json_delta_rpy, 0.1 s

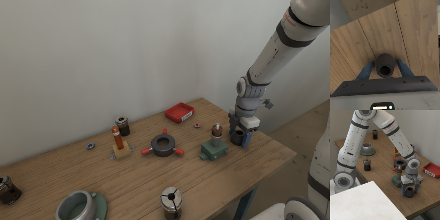R 396 -150 17, -1 1 -100, -99 16 1, 72. Base. Camera 67 271 468, 79 -28 -54, -38 -92 -7

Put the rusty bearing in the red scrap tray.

{"arm": {"position": {"x": 0.0, "y": 0.0, "z": 10.4}}}
